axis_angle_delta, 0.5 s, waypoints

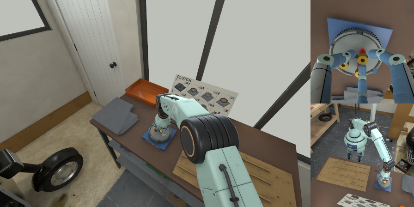R 446 481 91, 1 1 -100, -94 35 0, 31, tips 0 -24 147, 20 11 146, -20 12 147. Base. Camera 36 256 776, 59 40 -70, 56 -83 0

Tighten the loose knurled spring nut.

position: 0.0 0.0 -0.4; rotation: 0.00 0.00 1.00 55.3; gripper: 2.0; thumb: 0.0 0.6 0.0; index: -0.3 -0.2 0.0; middle: 0.5 -0.3 0.0
base: 0.0 0.0 0.0
